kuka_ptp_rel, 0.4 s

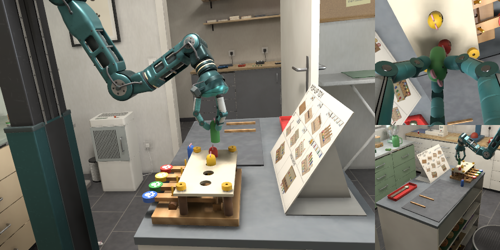R joints 3 19 101 -29 -90 -139, 514 -74 201, 1 0 -100, -63 78 -1, 23, tips 0 -20 152, 17 10 151, -18 10 152. Torso joints 827. Base. Camera 612 -959 466, -19 94 -28, 98 17 -10

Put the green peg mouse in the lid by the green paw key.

PTP_REL {A1 11.73, A2 0.32, A3 -5.42, A4 1.79, A5 6.06, A6 -0.51}
GRIP(8.0)
